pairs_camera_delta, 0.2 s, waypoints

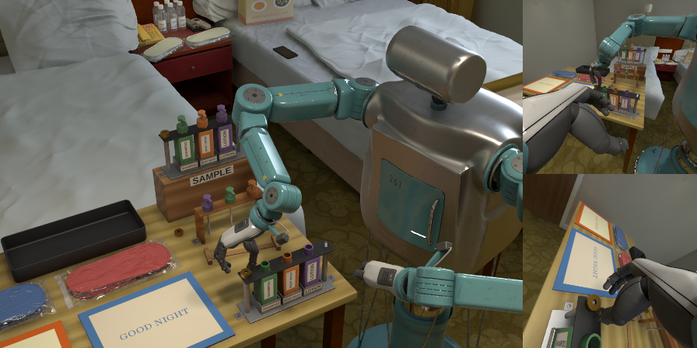R -57 222 1588, 1 82 57, -100 0 2, 37, tips 14 19 124, 24 71 125, 7 71 125. L 261 223 1390, 24 29 93, 93 21 -31, 58, tips 15 -10 124, 24 -83 125, 7 -83 125. Base. Camera 1220, -1 -83 -56

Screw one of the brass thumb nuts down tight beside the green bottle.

R: position x=+6 y=+2 z=-3 rotation rx=-0.5 ry=+0.3 rz=-0.3 grip=-1 thumb thumb_x=+3 thumb_y=+1 thumb_z=+0 index index_x=+0 index_y=+0 index_z=-1 middle middle_x=+0 middle_y=+0 middle_z=+0 | L: position x=+0 y=+0 z=+0 grip=+1 thumb thumb_x=+0 thumb_y=+0 thumb_z=+0 index index_x=+0 index_y=+0 index_z=+0 middle middle_x=+0 middle_y=+0 middle_z=+0 | base forward=+0 left=+0 turn_left=+0.0
